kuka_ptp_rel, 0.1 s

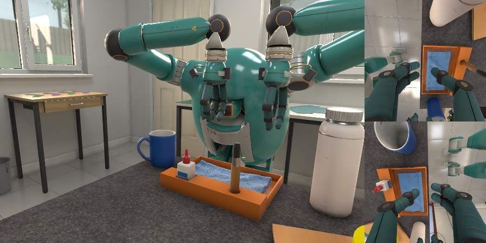R joints 133 35 -67 114 105 -96 -68, 349 51 153, 4 0 -100, -100 4 -4, 23, tips 0 -20 146, 12 19 147, -12 19 147. L joints 151 93 -96 140 -67 84 72, 360 215 153, 6 0 -100, 100 -6 6, 22, tips 0 20 145, 12 -19 147, -12 -19 147. Torso joints 317. Base. Camera 966 331 273, -83 -51 -20, -53 85 1

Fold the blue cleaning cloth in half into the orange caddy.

END
